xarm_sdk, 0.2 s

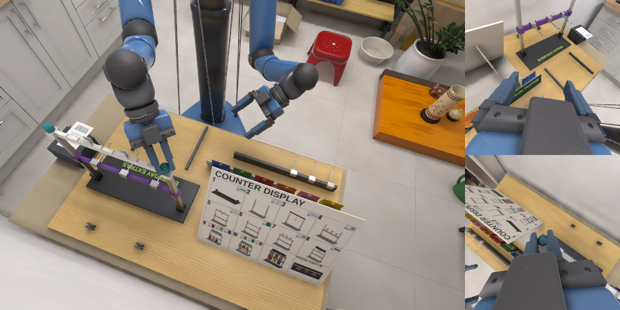R 747 84 1214, 47 34 -81, 58 -81 0, 20. L 508 238 1112, 46 -69 -56, -83 -55 0, 94. Base. Camera 985 257 1763, -48 -4 -88, -18 98 5
right.set_servo_cartesian([747.2, 83.6, 1213.8, -179.9, -35.4, 35.5])
right.set_gripper_position(185)
left.set_servo_cartesian([508.2, 237.9, 1112.3, -179.7, -56.1, -56.7])
left.set_gripper_position(847)
base.move(0.0, 0.0, 0.0)

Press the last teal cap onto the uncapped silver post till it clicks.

right.set_servo_cartesian([747.6, 83.5, 1208.3, -179.9, -35.4, 35.5])
right.set_gripper_position(1)
left.set_servo_cartesian([508.0, 237.9, 1112.4, -179.6, -56.1, -56.7])
base.move(0.0, -0.1, 0.0)
